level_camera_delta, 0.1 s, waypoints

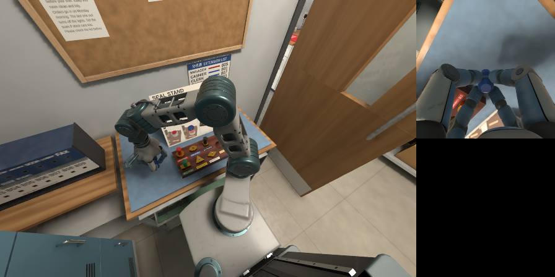R -248 583 311, -1 100 0, -34 -1 94, 20, tips 0 -20 156, 20 0 157, 0 19 156, -19 0 157. Base. Head -26 52. Camera 694, 0 79 61, 100 0 0

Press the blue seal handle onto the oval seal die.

R550480511499499499485t500512494i480500490m500481490r521500489 B500500500 E503499
